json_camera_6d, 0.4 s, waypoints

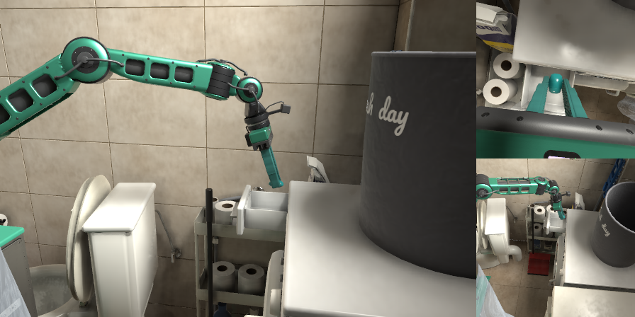R 110 66 1011, 30 93 23, -15 28 -95, 29. Camera 1238, 1 -96 -29
{"arm": {"position": [0.110, 0.066, 1.011], "rotation": [0.940, -0.252, -0.228, -0.154, 0.281, -0.947], "gripper": 0.029}}

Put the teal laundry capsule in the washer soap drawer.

{"arm": {"position": [0.098, 0.120, 1.044], "rotation": [0.943, -0.244, -0.227, -0.154, 0.283, -0.946], "gripper": 0.027}}
